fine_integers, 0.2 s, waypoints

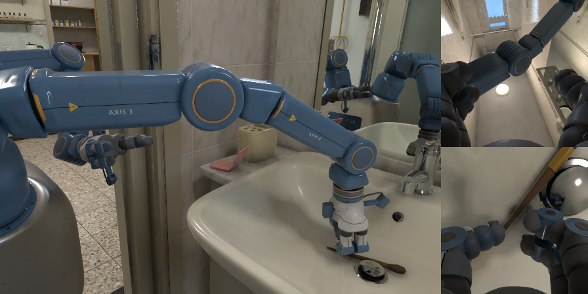R 608 -477 779, 15 -3 -99, -66 -74 -8, 15, tips 0 -20 108, 15 17 110, -15 17 110. L 290 -117 973, 18 -95 24, 98 18 0, 81, tips 0 52 116, 15 -51 117, -15 -51 117. Camera -6 -704 1196, 66 67 -33, 72 -69 2
60834,-47697,77903,-29004,11158,-2283,1512,0,-2049,10819,1533,1729,10989,-1495,1716,10970,29012,-11657,97259,9093,10957,-11628,8052,0,5195,11554,1499,-5132,11706,-1498,-5102,11736

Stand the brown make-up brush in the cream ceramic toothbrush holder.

60892,-48230,78355,-31323,708,-2902,2021,0,-2194,10870,1533,2102,10988,-1495,2060,11021,28965,-11648,97275,9141,10826,-11585,8116,0,5188,11554,1531,-5119,11704,-1484,-5082,11744
